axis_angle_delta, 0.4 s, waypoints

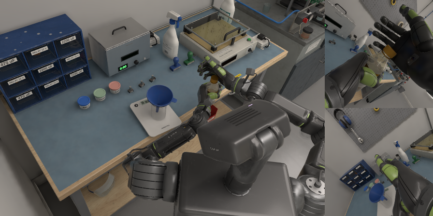R 502 90 284, -17 96 -22, 97 20 12, 0, tips 64 95 80, 23 80 105, 5 84 111, -13 78 106, -32 69 91. L 561 -15 185, 64 -76 -6, -77 -64 -10, 0, tips 21 -41 117, 21 -51 121, 5 -40 118, -12 -46 118, -27 -61 109. Camera -297 184 1004, 65 3 -76, 10 -99 5

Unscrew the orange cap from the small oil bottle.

right position: 0.3 -0.2 0.0; rotation: 0.78 0.62 0.06 0.4; thumb: -0.1 0.1 0.0; index: 0.0 -0.1 0.0; middle: 0.0 0.0 0.0; ring: 0.0 0.0 0.0; little: 0.0 0.0 0.0
left position: 0.1 -0.2 0.1; rotation: 0.84 0.55 0.01 1.9; thumb: 0.3 -3.4 -2.2; index: -0.2 2.0 -1.1; middle: 0.0 0.0 0.0; ring: 0.0 0.0 0.1; little: 0.0 0.2 0.0
